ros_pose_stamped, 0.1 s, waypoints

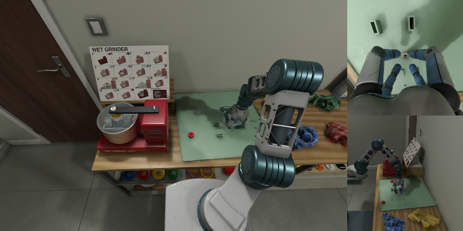R 518 -197 47, 0 0 -100, 70 -72 0, 39, tips 0 -29 158, 28 0 158, 0 29 158, -29 0 158. Base. Camera 15 163 776, 62 0 -79, -1 -100 0
pose: {position: {x: 0.5183, y: -0.1966, z: 0.0467}, orientation: {x: 0.927, y: 0.375, z: -0.002, w: 0.002}}
gripper: {position: 0.0387}
thumb: {thumb_x: 0.0000, thumb_y: -0.0287, thumb_z: 0.1577}
index: {index_x: 0.0283, index_y: 0.0000, index_z: 0.1576}
middle: {middle_x: 0.0000, middle_y: 0.0290, middle_z: 0.1578}
ring: {ring_x: -0.0287, ring_y: 0.0000, ring_z: 0.1578}
base: {forward: 0.0000, left: 0.0000, turn_left: 0.000}

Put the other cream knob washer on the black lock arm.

pose: {position: {x: 0.5196, y: -0.1961, z: 0.0359}, orientation: {x: 0.925, y: 0.379, z: 0.000, w: 0.001}}
gripper: {position: 0.0392}
thumb: {thumb_x: 0.0000, thumb_y: -0.0285, thumb_z: 0.1576}
index: {index_x: 0.0291, index_y: 0.0000, index_z: 0.1577}
middle: {middle_x: 0.0000, middle_y: 0.0291, middle_z: 0.1579}
ring: {ring_x: -0.0290, ring_y: 0.0000, ring_z: 0.1579}
base: {forward: 0.0003, left: 0.0001, turn_left: 0.001}
